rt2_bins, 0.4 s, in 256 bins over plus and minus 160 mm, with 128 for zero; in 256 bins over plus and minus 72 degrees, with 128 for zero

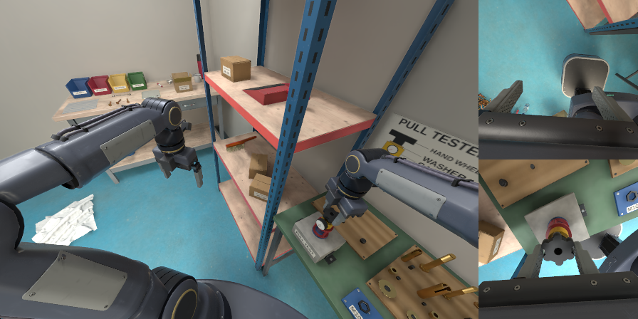R 415 -163 181, 0 0 -100, -91 -42 0, 47. L 331 315 267, 0 0 -100, 0 -100 0, 110. Base. Camera 51 28 666, 71 24 -66, 33 -95 0

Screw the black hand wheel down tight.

0 128 127 129 127 128 95 115 128 128 128 128 128 128 0 128 128 128
